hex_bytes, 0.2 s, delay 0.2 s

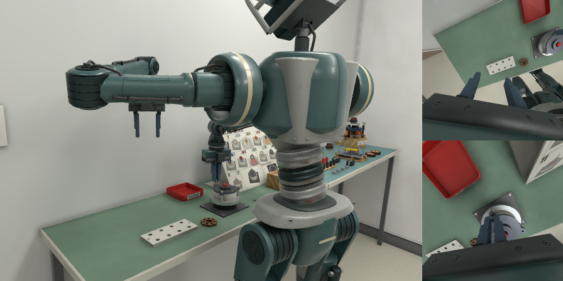R 29 395 1182, 1 100 -1, 89 0 45, 8. L -199 178 966, 0 100 0, 99 0 16, 52. Base. Camera 503, 0 20 98, 100 -2 0

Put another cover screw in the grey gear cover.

80B7FA836800800800FFF800800800800800800865800800800
